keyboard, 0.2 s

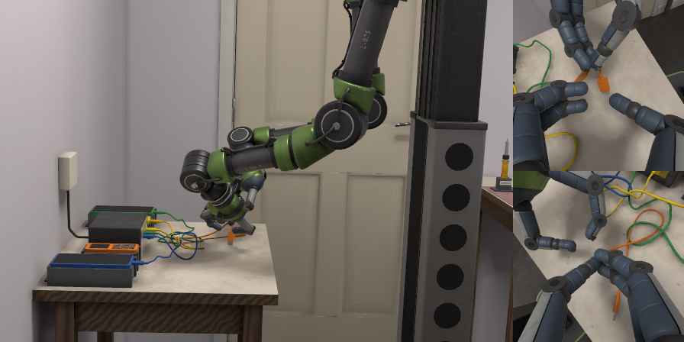R -47 464 1942, -34 76 -56, -78 11 62, 0, tips 0 -5 146, 12 3 147, -12 5 148. L -55 482 1897, 1 66 75, 91 30 -28, 24, tips 0 21 129, 12 -20 131, -12 -20 130. Base. Camera 1347, 1 17 98, 100 -3 0

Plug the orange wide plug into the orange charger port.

R> d2 f3 w4 L> w1 x1
